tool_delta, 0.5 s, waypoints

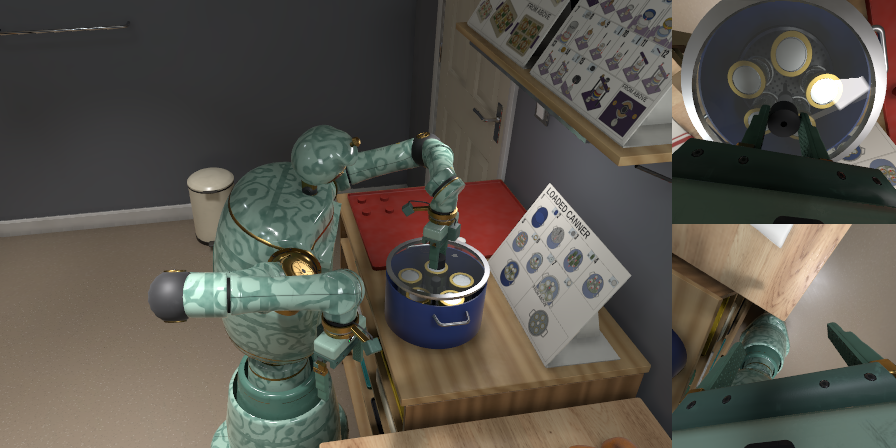R -3 905 853, 0 100 0, -57 0 -82, 110. L 242 915 1241, -1 100 0, 53 1 85, 38. Base. Camera 1100, -1 54 84, 100 1 0

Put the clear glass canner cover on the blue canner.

R500500500 L501500509500500500490 B500500500
